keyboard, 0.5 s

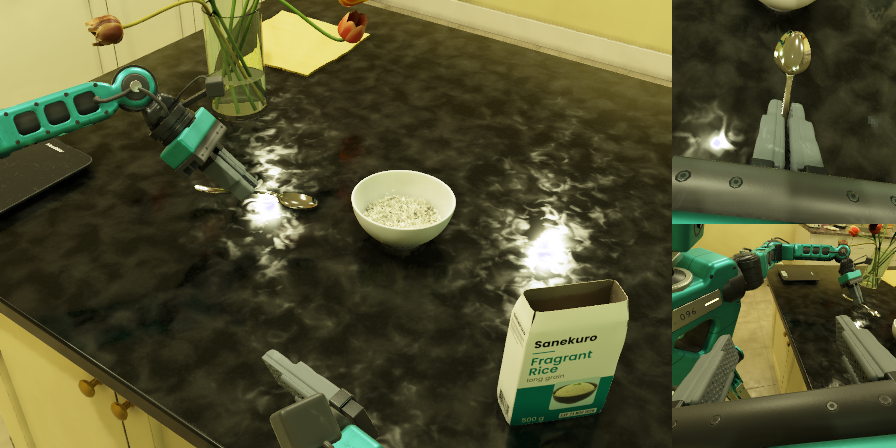R -72 410 323, -60 24 77, 71 -28 64, 94. L -134 647 945, 71 69 -16, -22 0 -98, 8. Camera 716, 0 60 80, 100 0 0

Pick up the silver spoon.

L> d49 r62 s15 i1 q10 j10 x8
